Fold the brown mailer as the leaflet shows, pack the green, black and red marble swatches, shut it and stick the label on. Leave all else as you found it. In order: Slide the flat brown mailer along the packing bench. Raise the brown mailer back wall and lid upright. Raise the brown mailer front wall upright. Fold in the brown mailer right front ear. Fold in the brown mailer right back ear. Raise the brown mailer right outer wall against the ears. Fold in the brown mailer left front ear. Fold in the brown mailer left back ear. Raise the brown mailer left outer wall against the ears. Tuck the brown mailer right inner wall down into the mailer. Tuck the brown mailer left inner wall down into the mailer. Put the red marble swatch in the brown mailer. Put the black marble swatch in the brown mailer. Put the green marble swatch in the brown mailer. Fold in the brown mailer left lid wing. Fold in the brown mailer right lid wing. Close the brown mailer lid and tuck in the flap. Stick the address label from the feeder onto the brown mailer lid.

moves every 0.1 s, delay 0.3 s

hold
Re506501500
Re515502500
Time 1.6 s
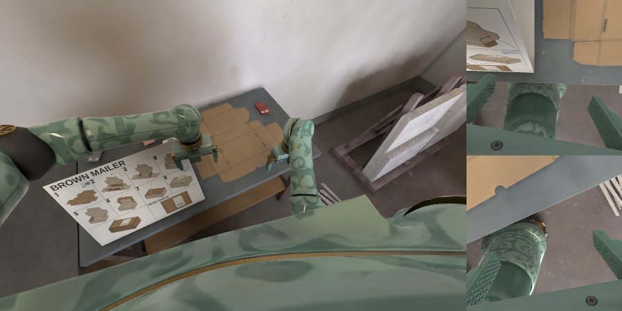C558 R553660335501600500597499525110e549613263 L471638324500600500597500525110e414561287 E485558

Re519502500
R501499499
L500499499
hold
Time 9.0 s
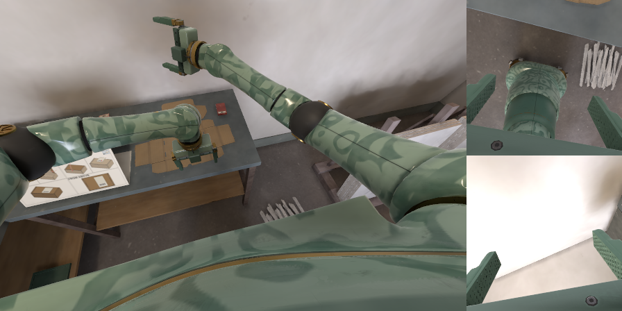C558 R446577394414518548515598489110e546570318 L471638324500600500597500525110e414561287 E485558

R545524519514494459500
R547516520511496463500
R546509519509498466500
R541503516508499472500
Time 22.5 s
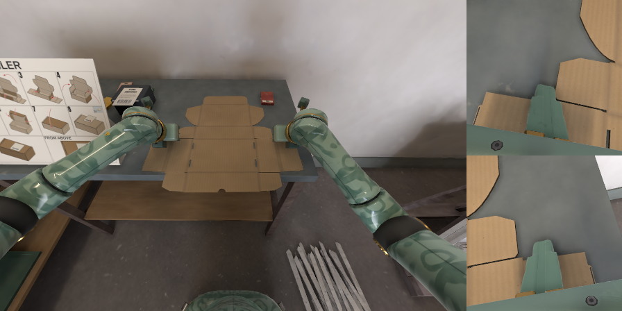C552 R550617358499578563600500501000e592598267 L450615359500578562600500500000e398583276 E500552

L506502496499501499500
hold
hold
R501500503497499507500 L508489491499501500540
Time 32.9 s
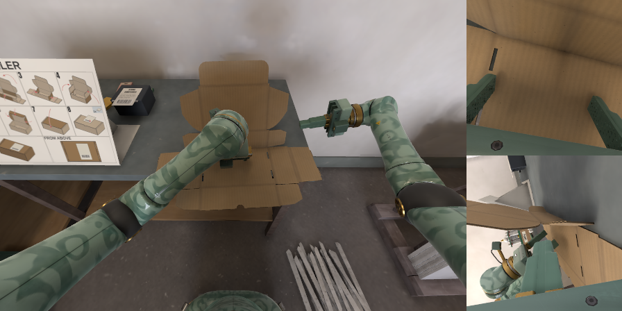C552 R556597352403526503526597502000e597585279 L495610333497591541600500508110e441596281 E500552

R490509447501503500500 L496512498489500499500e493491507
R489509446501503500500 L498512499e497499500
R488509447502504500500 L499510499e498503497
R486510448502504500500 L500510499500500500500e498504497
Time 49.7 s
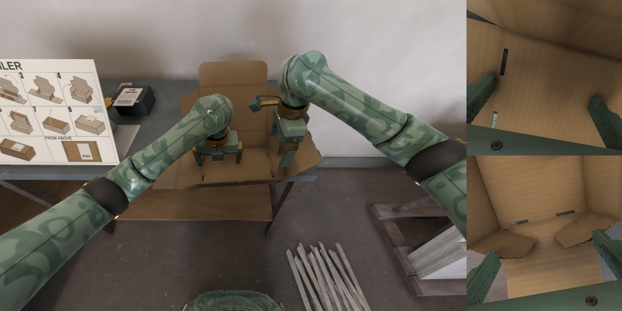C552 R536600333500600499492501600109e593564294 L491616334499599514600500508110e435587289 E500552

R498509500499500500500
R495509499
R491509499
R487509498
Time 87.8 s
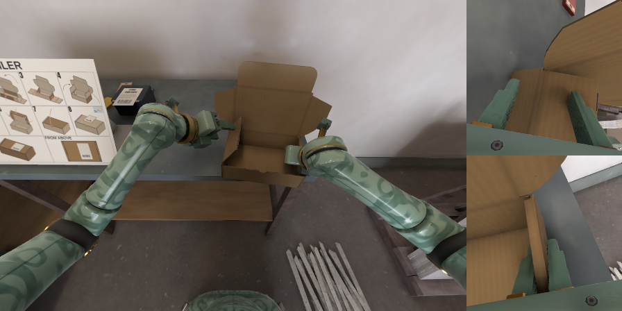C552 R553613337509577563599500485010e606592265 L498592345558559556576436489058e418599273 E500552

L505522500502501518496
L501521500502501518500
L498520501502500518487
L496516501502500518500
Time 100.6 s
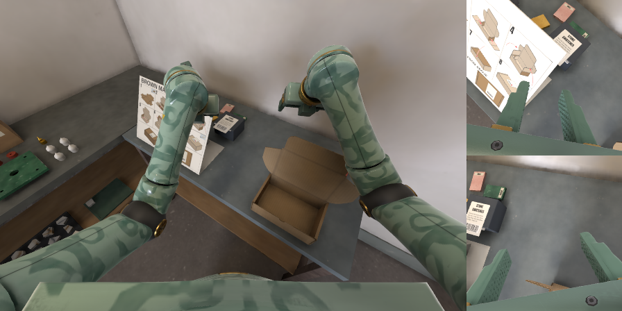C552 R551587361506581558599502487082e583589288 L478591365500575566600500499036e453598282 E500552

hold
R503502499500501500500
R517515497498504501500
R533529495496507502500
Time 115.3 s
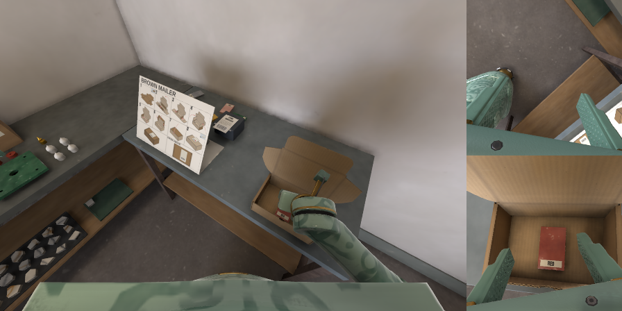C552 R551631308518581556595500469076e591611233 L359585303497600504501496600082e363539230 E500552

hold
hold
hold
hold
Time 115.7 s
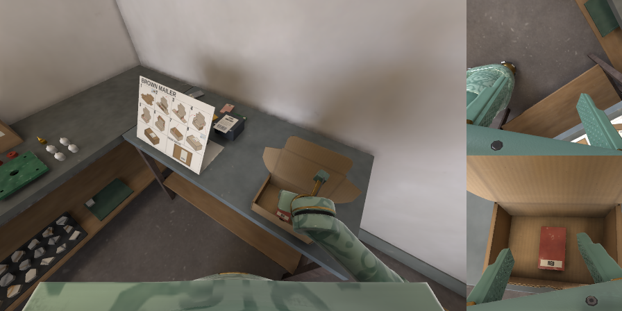C552 R551631309518581556595500469076e592611234 L350585299501600500490500600082e363541229 E500552

B500501499
B500503496
B499506491
B499510485
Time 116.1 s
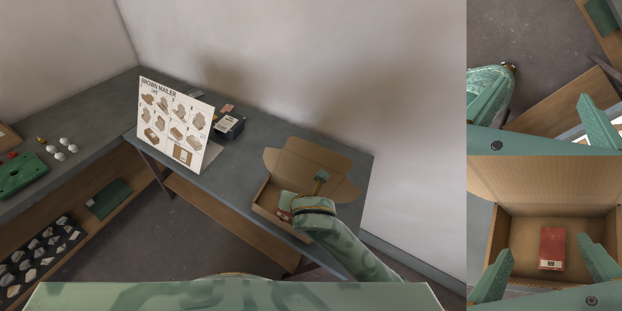C552 R551631309518581556595500469076e592611234 L350585299500600500490500600082e363541229 E500552

B499514480
B498517476
B498520472
B498523467
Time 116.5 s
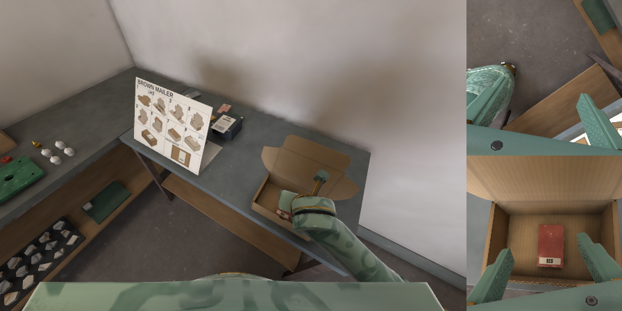C552 R551631309518581556595500469076e592611234 L350585299500600500490500600082e363541229 E500552

B498526463
B498529459
B498531455
B498534452
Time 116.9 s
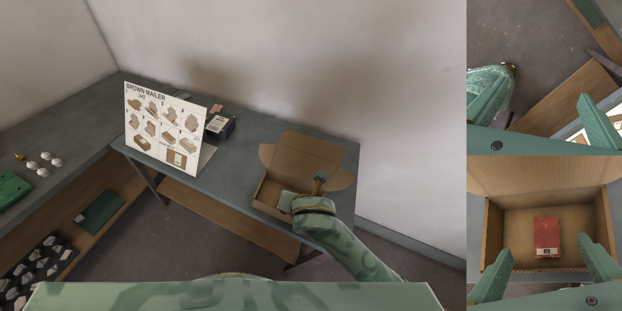C552 R551631309518581556595500469076e593611236 L350585299500600500490500600082e364541227 E500552

B497536449
B497538445
B498540443
B498542441
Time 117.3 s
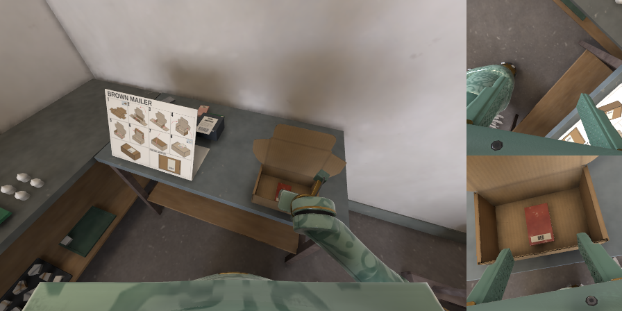C552 R551631309518581556595500469076e592611234 L350585299500600500490500600082e362541229 E500552

B497544438
B497544437
B498546435
B498546434
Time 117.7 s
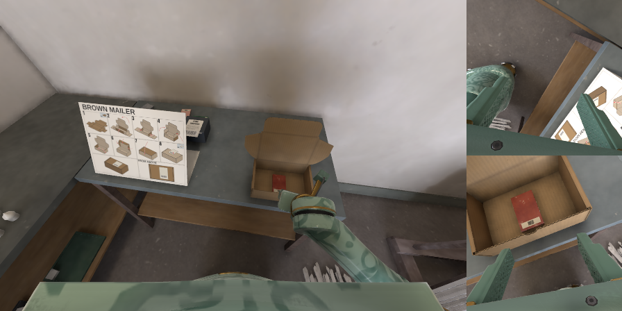C552 R551631309518581556595500469076e592611234 L350586299500600500490500600082e363541229 E500552

B497547433
B497547433
B498546434
B498546434
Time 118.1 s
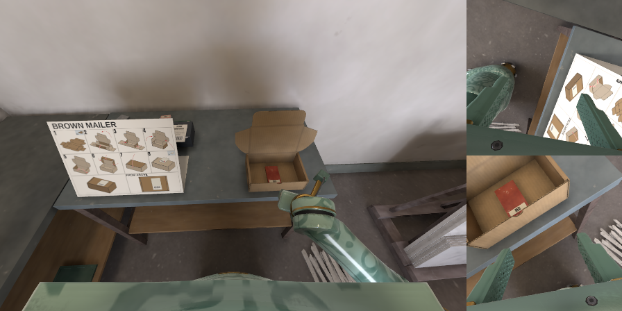C552 R551631309518581556595500469076e594611237 L350585299500600500490500600082e365541225 E500552

B497546435
B497545437
B498543438
B498542439
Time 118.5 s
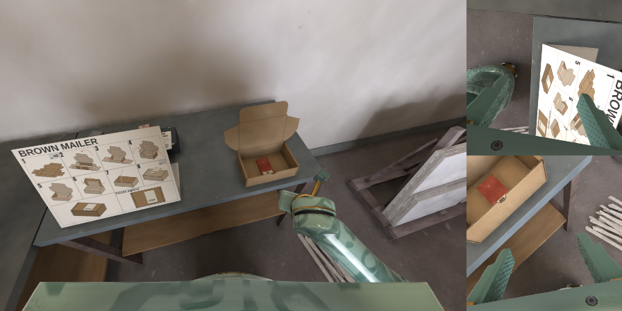C552 R551631309518581556595500469076e592611234 L350585299500600500490500600082e363541229 E500552

B497541442
B497539445
B498538447
B498535451
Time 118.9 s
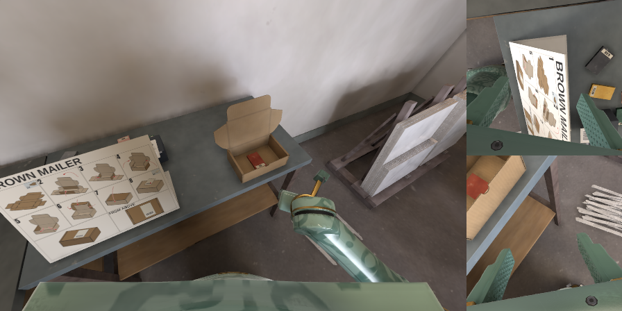C552 R551631309518581556595500469076e592611234 L350586299500600500490500600082e363541229 E500552

B498532454
B498529457
B498527461
B498524466
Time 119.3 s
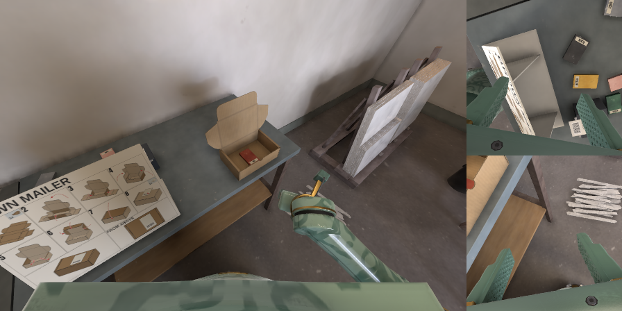C552 R551631309518581556595500469076e594611236 L350586299500600500490500600082e365541227 E500552

B498522470
B498518474
B498514479
B499511484
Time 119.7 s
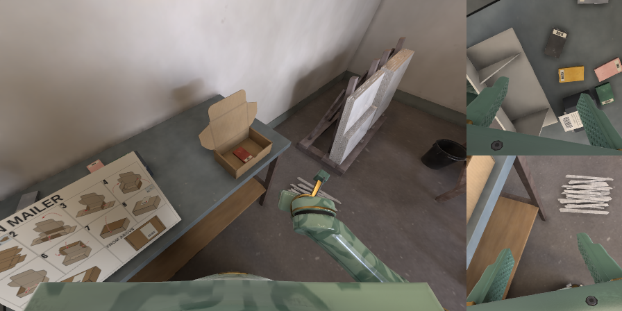C552 R551631309518581556595500469076e593611235 L350586299500600500490500600082e364541227 E500552

B499508489
B500504494
hold
hold
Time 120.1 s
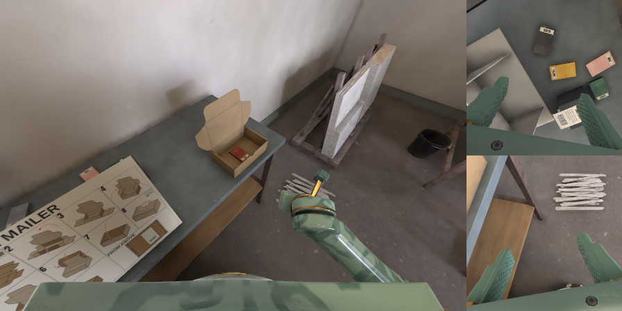C552 R551631309518581556595500469076e592611234 L350586299500600500490500600082e363541229 E500552

hold
hold
hold
hold
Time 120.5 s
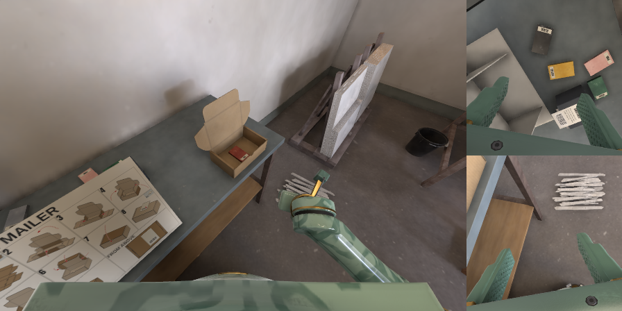C552 R551631309518581556595500469076e592611234 L350585299500600500490500600082e363541229 E500552

hold
L497519496
L494539493
L493546491500500501500
L494546492
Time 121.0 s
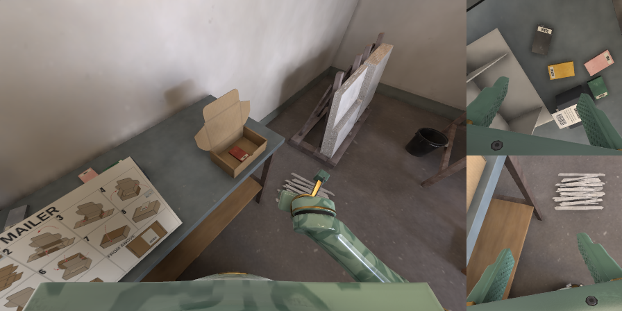C552 R551631309518581556595500469076e592611234 L350586299500600500490500600082e363541228 E500552

L496546494
L497546496e501504504
L497546498e500504509
L499545500
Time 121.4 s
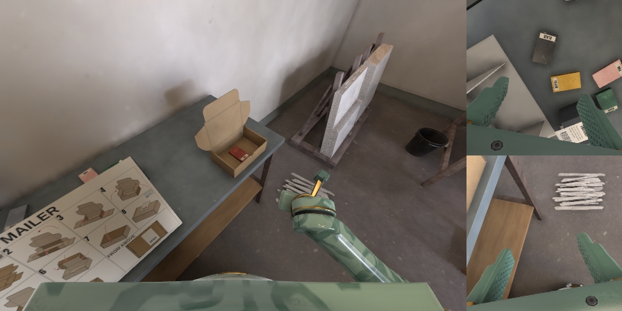C552 R551631309518581556595500469076e592611234 L347607295500600499490501600082e363542226 E500552

L499546500501500501500
L500546501
L500546501
L500543501
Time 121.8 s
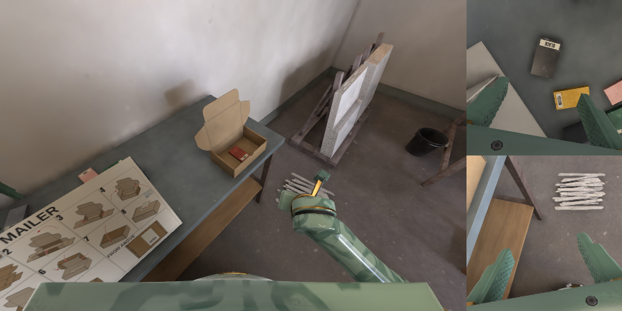C552 R551631309518581556595500469076e592611234 L347625294500600499490501600082e363543230 E500552

L500526500
hold
L501499499
L501499500
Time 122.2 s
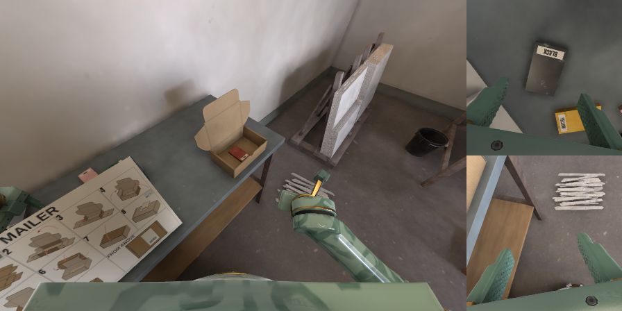C552 R551631309518581556595500469076e592611234 L347647294500600499490501600082e364544244 E500552

L500502501
L500516502
L500530502500501500500e506514520
L500536501e507522521
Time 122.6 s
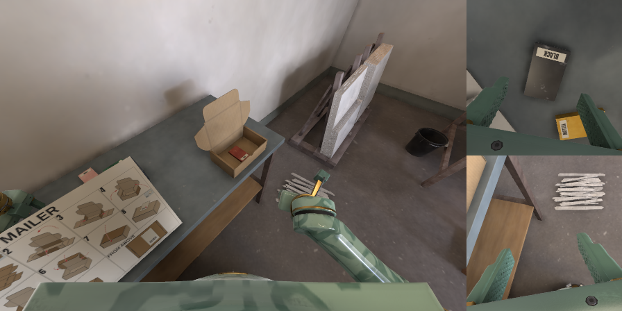C552 R551631309518581556595500469076e592611234 L347648295500600500490500600082e364545244 E500552

L501535500e508523520
L500522501e507513514
L500509500e503506506
L500503500
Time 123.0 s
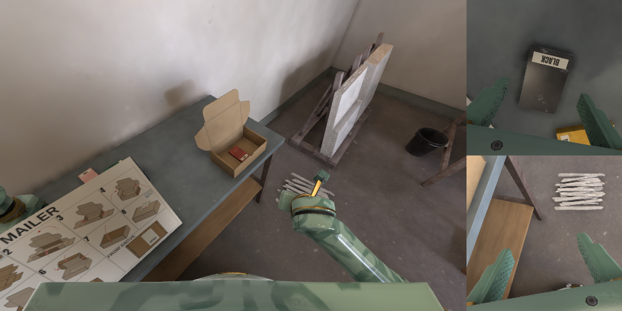C552 R551631309518581556595500469076e592611234 L347659295500600500491500600082e366550251 E500552

hold
hold
L500499500500500500460
L500499499500500500460
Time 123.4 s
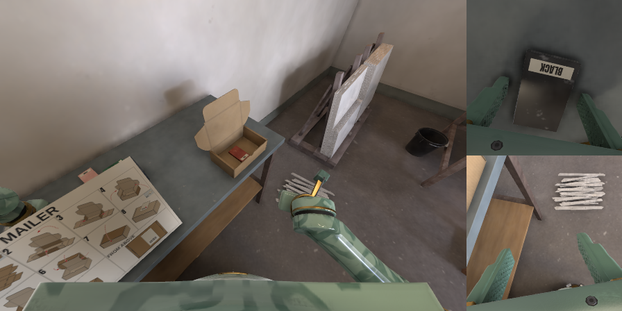C552 R551631309518581556595500469076e592611234 L347666295500600500491500600082e368554255 E500552

L501500499500500500460
L501500500500500500460
L500500500500500500490
L500500500500500500490
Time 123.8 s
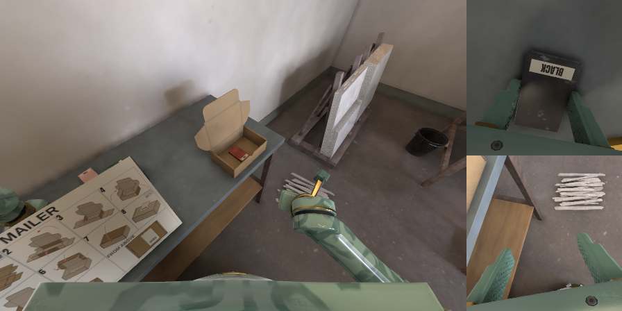C552 R551631309518581556595500469076e592611234 L346665295500600500491500600055e368554255 E500552

L500500500500500500490
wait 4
L500500500500500500510
L500500500500500500508
hold
hold
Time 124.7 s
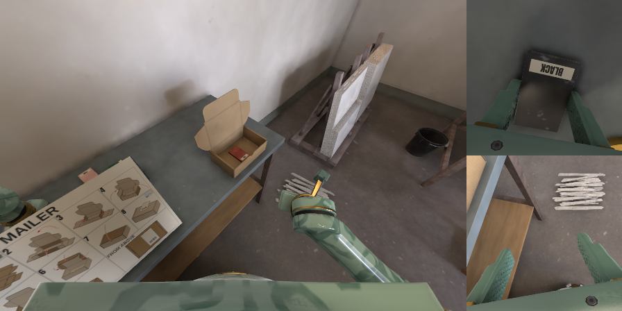C552 R551631309518581556595500469076e592611234 L347665295500600500491500600065e368554255 E500552

hold
L500503500
L500504500500500500460
L501502499500500500460
L500502500500500501490
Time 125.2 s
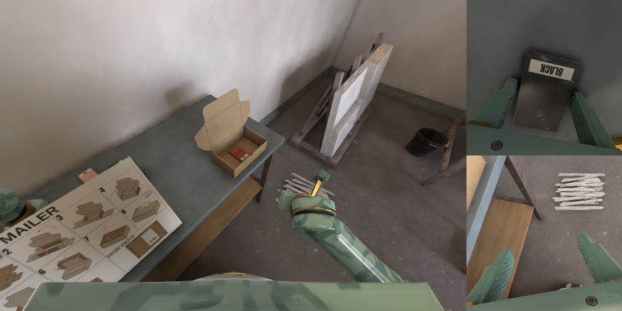C552 R551631309518581556595500469076e592611234 L346666295500600500491500600063e368555256 E500552

L500502500500500501490
L500502500500500500490
hold
hold
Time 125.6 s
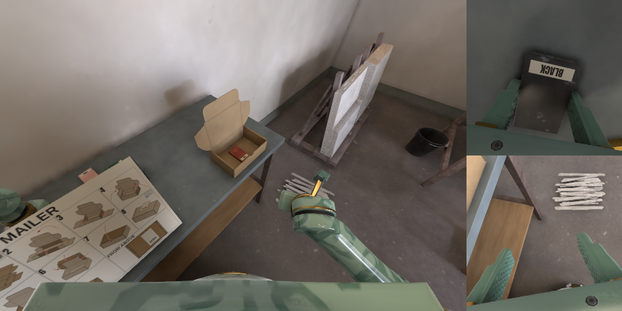C552 R551631309518581556595500469076e592611234 L347666295500600500491500600055e368555256 E500552

L499479500
L499455500
L500444499
R503498501500499500503 L501444498
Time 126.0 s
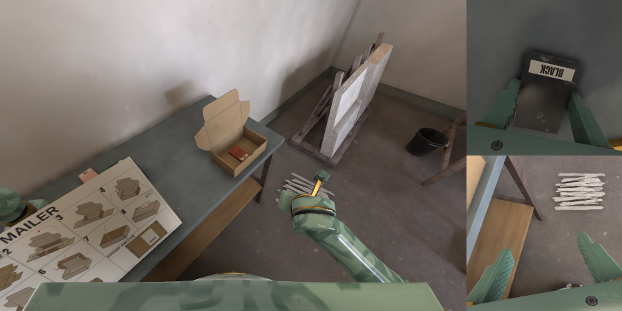C552 R551631309518581556595500469076e592611234 L347663295500600500491500600055e367552253 E500552

R512491512498493499500 L500445499
R521483524497486499500 L500446500
R525480529496483499500 L501446500
R526480529496483499500e536473526 L501445500500501499500
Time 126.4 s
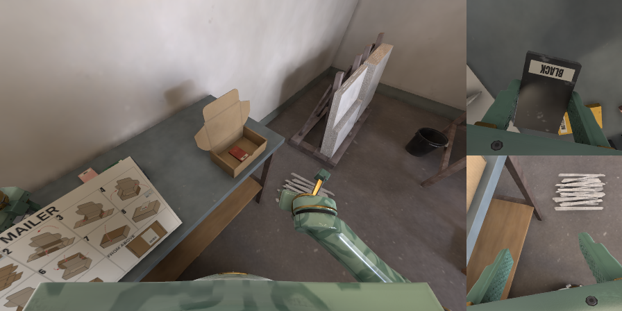C552 R553629311516581556596499473079e595610236 L347638295500600500491500600055e363543238 E500552

R526479528496484499500e534470524 L501446500500507500500
R527478529496483498500e529470521 L502446500501513501500
R526479529496483498500 L503448501502516502500
R526479528496483499500 L505450502502518502500
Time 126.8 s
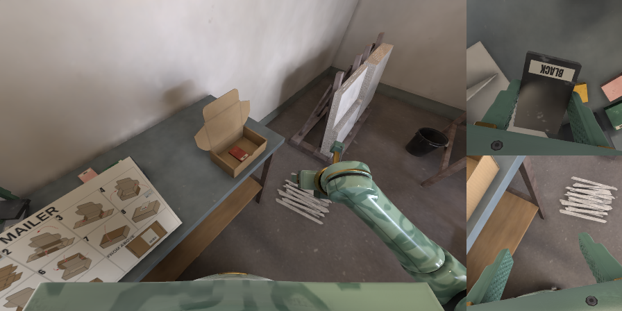C552 R564620324504585553600496499079e610599247 L347615295499600501496499600055e363540228 E500552

R527479528496483499500 L512451505502518502500e499501497
R527479528496483499500 L519455508502517502500
R526479528496483499500 L524467510501518502500
R526479527497484498500 L527481511501519502500
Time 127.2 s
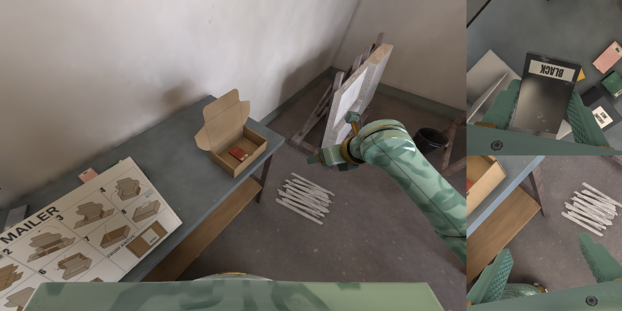C552 R576611337493588547597495525079e619587255 L350593297497600504522496598055e363540223 E500552

R526479527497484498500 L527491511502518502500
R526480527496483498500e493485528 L528496511502518502500
R526480527496483498500e489484531 L535497513502518502500
R527479528497483498500 L542498516502518502500
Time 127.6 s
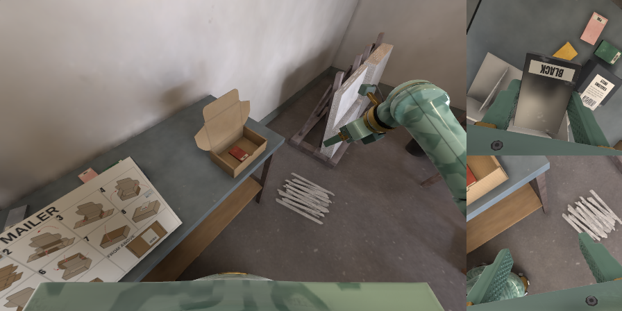C552 R587603347484591539588495547079e620581262 L359584301495600507545496589055e363539225 E500552

R528480528497484498500 L544499517502518502500
R528480527496484497500 L544499517502518501500
R525481525497485497500 L541498515502516501500
R522482523498486497500 L537498514502515501500
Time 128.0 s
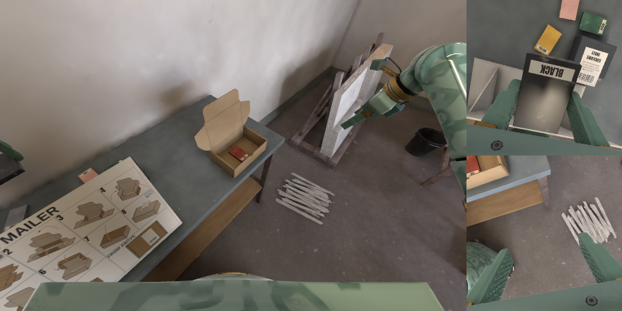C552 R600593361476593527571498571079e615569280 L378583308494599513570495571055e363538232 E500552

R516487516498490498500 L538499514502516501500
R507495506499496498500 L541499515502517502500
L545498516502517502500
R502501500 L546498516502518502500e508495535
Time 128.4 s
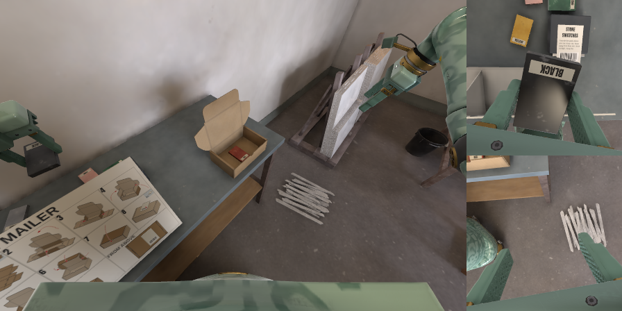C552 R609586371472595517554501584079e605553295 L396583314495598517586495551055e364538243 E500552

L545498516502518502500e510494535
L545498516503518502500e514495537
L545499516503518502500
L545498516502518502500
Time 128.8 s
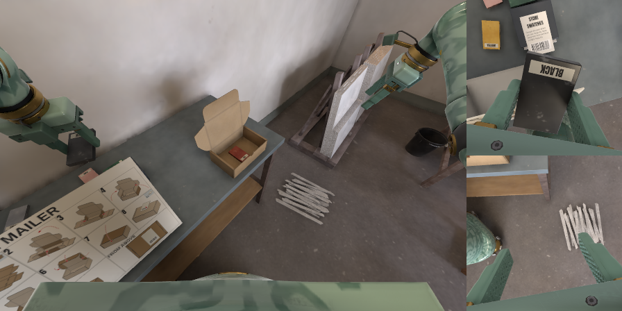C552 R610586372474595517554500584079e604552295 L413583321496598520596498529055e366537255 E500552

L534498512501514501500
L516499505
hold
hold
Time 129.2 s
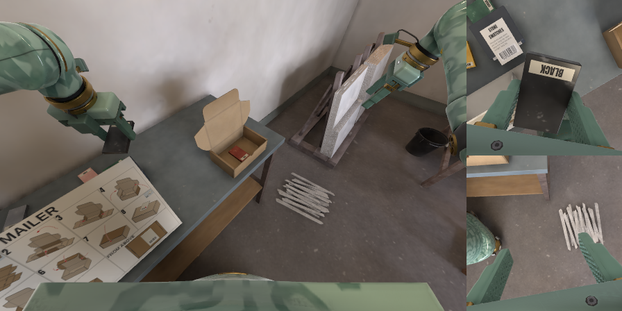C552 R610585371474595517554500584079e604552295 L433582327499597523600500502055e374534271 E500552

R500499499
hold
hold
hold
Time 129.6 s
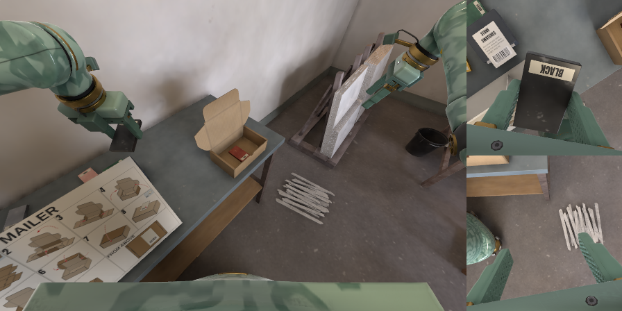C552 R610585371474595517554500584079e605552295 L435582328500597524600500500055e376534275 E500552

R501499499
hold
hold
hold
B500500502
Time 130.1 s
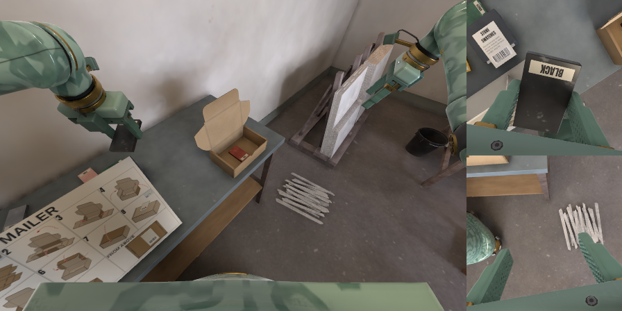C552 R610585371474595517554500584079e605552295 L435582328500597524600500500055e376534275 E500552

B500499507
B500499514
B500498521
B500497528
